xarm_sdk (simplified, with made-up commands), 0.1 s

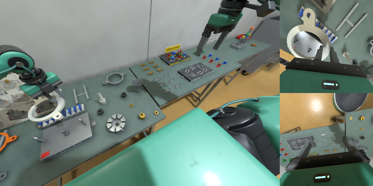R 336 -487 336, 0 0 -100, 0 100 0, 110. L 547 181 159, 0 0 -100, 49 -87 0, 24. Base. Camera 122 -38 524, 56 -30 -77, -48 -88 0
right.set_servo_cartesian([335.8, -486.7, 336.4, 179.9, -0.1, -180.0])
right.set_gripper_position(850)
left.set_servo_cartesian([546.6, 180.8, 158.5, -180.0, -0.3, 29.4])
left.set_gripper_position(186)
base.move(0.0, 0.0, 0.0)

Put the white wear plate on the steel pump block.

right.set_servo_cartesian([335.7, -486.8, 336.3, 179.9, 0.0, -180.0])
left.set_servo_cartesian([533.9, 188.5, 157.7, -179.9, -0.2, 38.9])
left.set_gripper_position(0)
base.move(0.1, 0.1, 0.0)
